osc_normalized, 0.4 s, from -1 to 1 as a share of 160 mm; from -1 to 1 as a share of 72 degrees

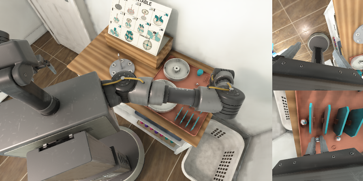R 14 -725 27, 1 0 -100, 62 79 0, 16. L 371 109 312, 0 0 -100, 0 -100 0, 110. Base. Camera -242 -226 1003, 44 -11 -89, -35 -93 -6

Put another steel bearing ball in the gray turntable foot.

[0.247, 0.102, 0.170, 0.004, 0.004, 0.057, 0.99, 0.000, 0.000, 0.000, 0.000, 0.000, 0.000, -1.00, 0.000, 0.000, 0.000]
